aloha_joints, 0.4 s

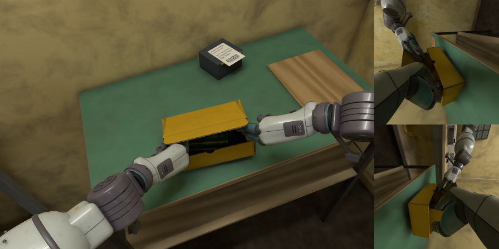R joints 67 57 -69 126 37 -28 -38, 642 -68 130, 82 14 -55, -15 99 2, 29, tips 21 43 153, 30 92 158, 6 93 158. L joints 52 64 -60 125 10 -25 -15, 655 178 95, 87 6 -50, -10 99 -5, 0, tips 25 -54 150, 30 -72 154, 6 -74 155. Torso joints 509. Base. Camera 197 147 710, 64 -5 -77, -20 -97 -10
[0.907, 1.116, -1.040, 2.183, 0.178, -0.439, -0.269, 0.00, 0.025, -0.054, 0.150, 0.030, -0.072, 0.154, 0.006, -0.074, 0.155, 1.167, 0.998, -1.208, 2.195, 0.653, -0.494, -0.666, 0.24, 0.021, 0.043, 0.153, 0.030, 0.092, 0.158, 0.006, 0.093, 0.158, 0.509, 0.000, 0.000, 0.000]

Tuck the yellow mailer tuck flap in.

[0.909, 1.123, -1.044, 2.169, 0.176, -0.451, -0.276, 0.00, 0.025, -0.076, 0.140, 0.029, -0.048, 0.144, 0.007, -0.062, 0.149, 1.227, 0.934, -1.096, 2.246, 0.777, -0.929, -0.293, 0.01, 0.023, 0.051, 0.151, 0.029, 0.068, 0.153, 0.006, 0.076, 0.153, 0.509, 0.000, 0.000, 0.000]
